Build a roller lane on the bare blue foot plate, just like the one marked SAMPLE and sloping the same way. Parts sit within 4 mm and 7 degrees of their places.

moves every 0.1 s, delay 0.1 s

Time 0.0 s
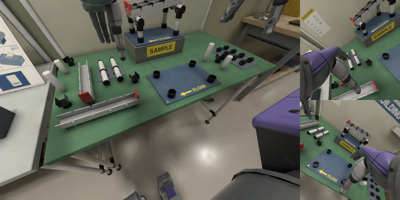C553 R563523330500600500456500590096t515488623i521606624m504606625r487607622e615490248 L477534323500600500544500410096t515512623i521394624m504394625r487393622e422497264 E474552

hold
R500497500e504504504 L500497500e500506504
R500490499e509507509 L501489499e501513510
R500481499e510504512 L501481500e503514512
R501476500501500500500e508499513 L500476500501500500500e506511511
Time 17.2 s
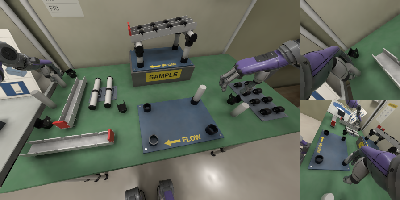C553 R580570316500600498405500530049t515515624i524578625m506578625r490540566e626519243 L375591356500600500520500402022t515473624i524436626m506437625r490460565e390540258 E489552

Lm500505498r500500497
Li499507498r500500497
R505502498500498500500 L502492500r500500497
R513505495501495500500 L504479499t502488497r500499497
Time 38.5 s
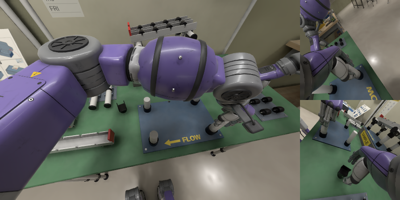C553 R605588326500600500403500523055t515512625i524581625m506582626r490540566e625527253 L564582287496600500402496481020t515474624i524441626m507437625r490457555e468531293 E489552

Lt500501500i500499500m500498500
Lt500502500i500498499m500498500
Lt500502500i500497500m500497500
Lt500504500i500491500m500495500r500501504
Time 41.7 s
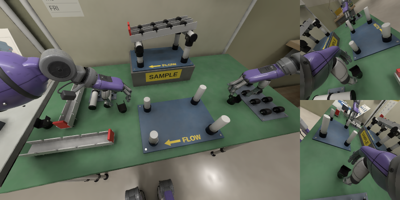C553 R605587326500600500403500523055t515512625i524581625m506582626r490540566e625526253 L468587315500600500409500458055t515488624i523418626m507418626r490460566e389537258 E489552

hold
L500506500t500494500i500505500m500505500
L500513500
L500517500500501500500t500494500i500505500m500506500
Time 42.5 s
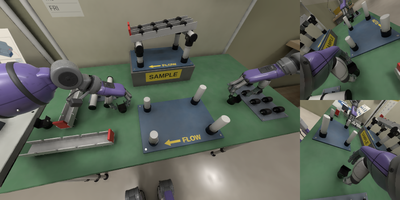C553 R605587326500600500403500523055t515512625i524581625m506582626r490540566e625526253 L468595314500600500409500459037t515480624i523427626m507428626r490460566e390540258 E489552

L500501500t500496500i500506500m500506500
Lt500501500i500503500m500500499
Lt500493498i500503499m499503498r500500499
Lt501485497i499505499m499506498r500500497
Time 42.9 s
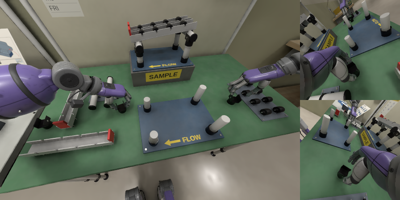C553 R605587326500600500403500523055t515512625i524581625m506582626r490540566e625526253 L468596315500600500409500459034t515480625i524431626m507431626r490460566e390541258 E489552

Lt501480495i499507498m499509497
Lt501482496i499508498m500509497r500500497
Li499509498m500510497r500500497
L501498500
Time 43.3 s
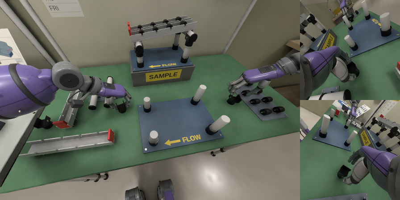C553 R605587326500600500403500523055t515512625i524581625m506582626r490540566e625526253 L468596315500600500409500459031t515477624i523431625m506431625r490460562e390541258 E489552

L502486500r500500497
L506471500500501500500
L517461500500504500500t501482496r500499497
L527458500500507500500e513480521
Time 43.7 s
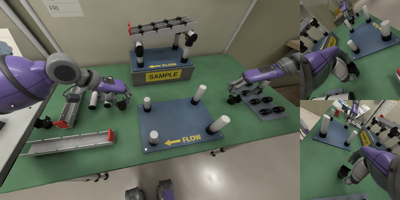C553 R605587326500600500403500523055t515512625i524581625m506582626r490540566e625526253 L470588315500600500408500460031t515477624i523431625m506432625r490460559e390539259 E489552

L534457500500508500500
L539460500500509500500m500509497r500499499
L543474500500511500500
L544488499500511500500
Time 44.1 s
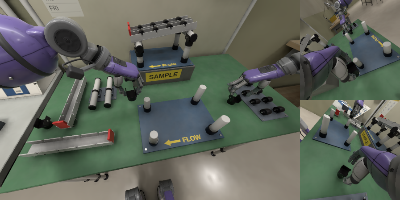C553 R605587326500600500403500523055t515512625i524581625m506582626r490540566e625526253 L485571314500600501404500472031t515477624i523431625m506432625r490458557e398531269 E489552

L533502499500508500500r500499499e522499519
L519509500500505500500
L507507500
hold
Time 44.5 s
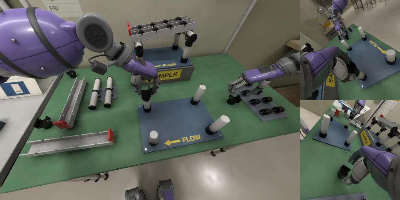C553 R605587326500600500403500523055t515512625i524581625m506582626r490540566e625527253 L498572314499600500401499483031t515477624i523431625m507432625r490457556e408530278 E489552

hold
hold
L500501500501501499500
L500503500503502498500
L500505499504502498500
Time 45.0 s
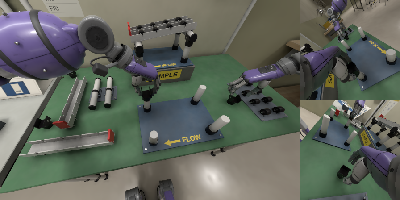C553 R605587326500600500403500523055t515512625i524581625m506582626r490540566e625527253 L498572314501600501401501484031t515477624i523431625m507432625r490457556e408531278 E489552

L500505499
L500505500501501500500
L500505500
L500505500
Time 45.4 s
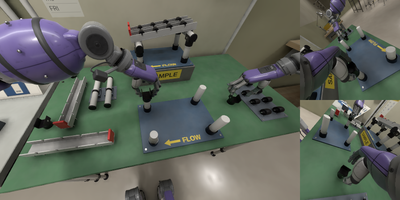C553 R605587326500600500403500523055t515512625i524581625m506582626r490540566e625527253 L498575314502600505401502486031t515477624i523431625m507432625r490457556e407533278 E489552

L500505500
L500505500
L500505500
L500505500
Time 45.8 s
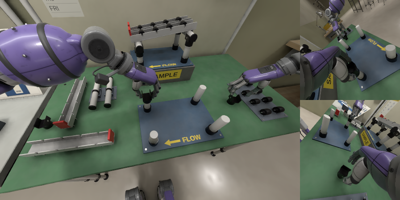C553 R605587326500600500403500523055t515512625i524581625m506582626r490540566e625527253 L498577314502600505401503486031t515477624i523431625m507432625r490457556e407534277 E489552

L500506500
L500506500
L500505500
L500503500
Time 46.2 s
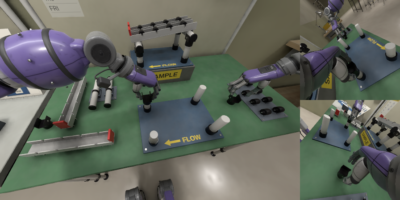C553 R605587326500600500403500523055t515512625i524581625m506582626r490540566e625527253 L498579314502600504401502486031t515477624i523431625m507432625r490457556e407535277 E489552

hold
hold
Lt501491498i500504499m500504499
Lt501500500i500501500m500501500
Lt500501500i500499500m500499500
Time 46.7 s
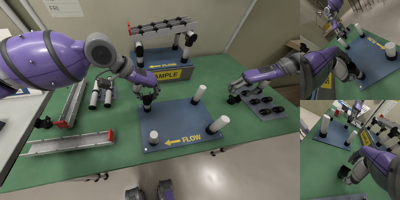C553 R605587326500600500403500523055t515512625i524581625m506582626r490540566e625527253 L498580314502600505401502486031t515477624i523431625m507431626r490457556e407536277 E489552

Lt500501500i500498500m500498500
Lt500501500i500497500m500498500
Lt500502500i500497500m500497500
Lt500505500i500494500m500494500r500501504
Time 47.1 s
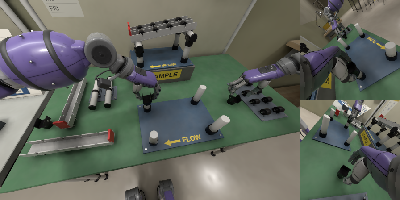C553 R605587326500600500403500523055t515512625i524581625m506582626r490540566e625527253 L498580314502600505401502486036t515480624i524428626m507429626r490457556e407536277 E489552

Lt500503500r500503506
Li500497500r500503507
R500502500t500505500i500496500m500495500 L499495500t500502500i500498500m500497500r500501505
R500508500i500495500 L498484499t500505500i500495500m500495500r500500504
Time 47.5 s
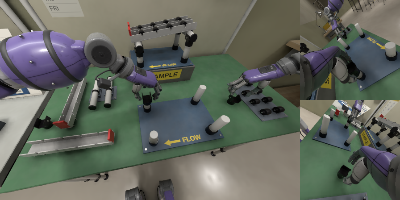C553 R605588326500600500403500523054t515512625i524581625m506582626r490540566e625527253 L498580314502600504401502486045t515483624i524423626m507423626r490460563e407536277 E489552

R500513499t500505500i500495500m500494499 L490477498499500500500
R500517499t500504500i500495500m500494500 L475477496498499500500e482488486
R500516500t500504500i500495500m500494500 L463484494497498500500e475491478
R500512500t500504500i500495500m500495500 L457492493496498500500e475498475
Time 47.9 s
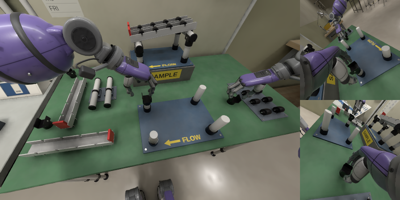C553 R605593326500600500403500523041t515518625i523574625m506574626r490540566e625527254 L490571313502600503401502485054t515488624i524418626m507419626r490460566e403532274 E489552

R500508500t500504500i500495500m500494500 L456499492496498500500e474501472
R500504500t500505500i500495500m500494500 L458503493496498499500
Rt500500499i500498500m500500499 L462503494497499500500
Rt500506498i500498499m500497498r500500499 L473503496497499500500
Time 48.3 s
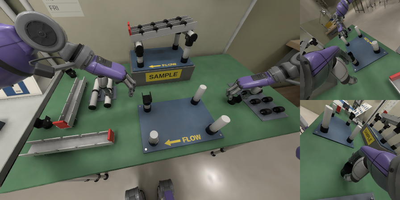C553 R605596326500600500403500523033t515521625i524569626m506569626r490540566e625529254 L472570309503600498402503481055t515488624i524418626m507419626r490460566e392532262 E489552

Rt501514497i499495499m500495498r500500497 L484503497
Rt502519496i499492498m500492497
Rr500500497 L499500500
Ri499491498m500491497r500500497
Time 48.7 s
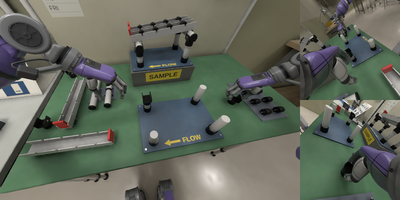C553 R605596326500600500403500523031t515523624i523569625m506569625r490540563e625528254 L466571308503600496402502481055t515488624i524418626m507419626r490460566e388533257 E489552

Rr500500497
R499495500t501517496r500500497 L494501499
R497483500 L482502497499499500500
R490471499500498500500r500501497 L468504495497499500500
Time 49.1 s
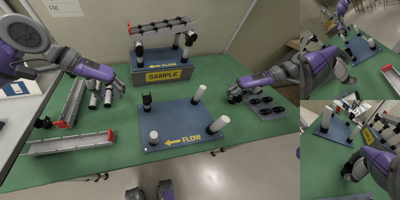C553 R605595326500600500403500524031t515523624i523569625m506569625r490540560e625528254 L464571308503600496402502481055t515488624i524418626m507419626r490460566e388533257 E489552

R477466499500494500500 L456506493496498499500e486500473
R467465499500491500500 L449508491496498499500e485498468
R461467499500491500500r500501499 L447507491496498500500
R459469498500490500500 L447508491495498500500
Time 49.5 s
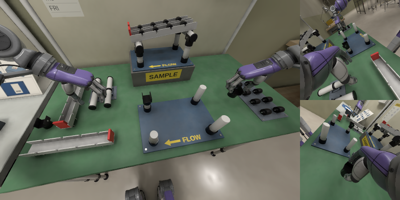C553 R594580326500600500401500514031t515523624i523569625m506569625r490541557e625527253 L445574305504599491402502478055t515488624i524418626m507419626r490460566e383533246 E489552

R459470498499490500500 L448508491495498500500
R459469499499490501500r500501499 L447508491495498500500
R458470499500490501500 L447508491495497500500
R457475499500489500500e489510528 L447508492496497500500
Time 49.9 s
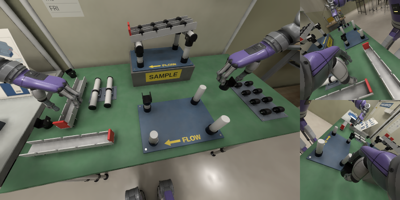C553 R576567325500600500400500500031t515523624i523569625m506569625r490543556e623530260 L422577301505599484403501475055t515488624i524418626m507419626r490460566e379534235 E489552

R456486499500489500500 L447508492496498500500
R459496499500490501500 L448510491495498500500
R473507499499493501500 L452514492496498500500e500500500
R486509499500496500500 L460517493497498500500
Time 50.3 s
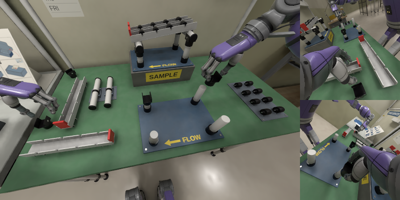C553 R559562325500600500401500484031t515523624i523569625m506569625r490543556e618535271 L400581297508597478404501471055t515488624i524418626m507419626r490460566e378535231 E489552

L474516496498499500500
R499502500 L487513498
R501500501500500501500 L495506500499500501500
hold
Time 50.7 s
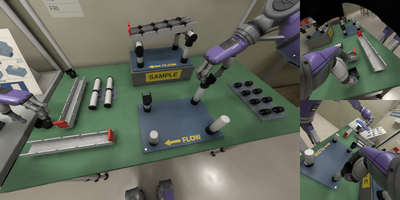C553 R557565325500600500402500482031t515523624i523569625m506569625r490543556e617537273 L390587295509597476405501469055t515488624i524418626m507419626r490460566e379536232 E489552

R500500500 L500500500
hold
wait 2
R500501499500499500500
R499503499500498500500
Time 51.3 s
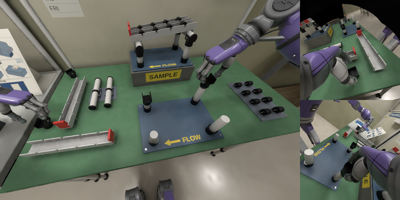C553 R557565325500600500402500482031t515523624i523569625m506569625r490543556e617537273 L389587295508597475405500469055t515488624i524418626m507419626r490460566e379536233 E489552

R499505499501498500500
R499505500
R499505500
R499505500
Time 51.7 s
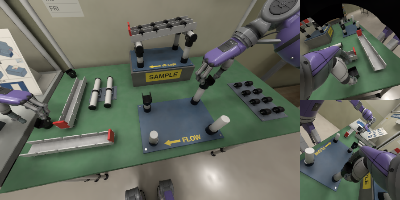C553 R556566324500600501402500480031t515523624i523569625m506569625r490543556e617537273 L389587295508597475405500469055t515488624i524418626m507419626r490460566e379536233 E489552

R500505500
R500506500
R500506499
R500505500
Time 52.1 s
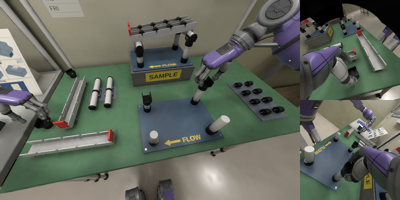C553 R556569325500600501402500480031t515523624i523569625m506569625r490543556e617538273 L389587295508597475405500469055t515488624i524418626m507419626r490460566e379536233 E489552

R500504500
R500505500
R500505500
R500505500
